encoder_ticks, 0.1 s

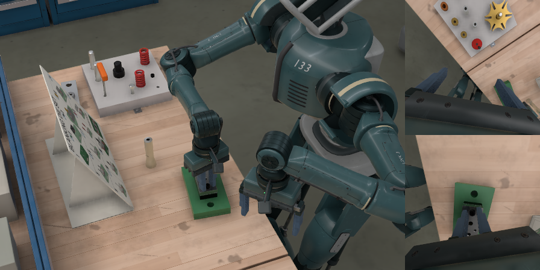R joints 71 7 -82 97 -108 97 165, 373 54 72, 0 1 -100, 97 22 1, 20. L joints 101 82 -80 121 -77 107 -98, 338 360 244, -1 -2 -100, 66 -75 1, 110. Torso joints 428. Base. Camera 769 1204 1343, -24 -70 -67, -94 34 -3
2859,2123,1112,3156,818,3153,3929,20,3199,2985,1139,3421,1178,3264,931,110,428,0,0,2048

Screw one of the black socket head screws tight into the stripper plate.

2859,2121,1112,3153,818,3153,3927,27,3199,2985,1139,3421,1177,3264,930,110,428,0,0,2048
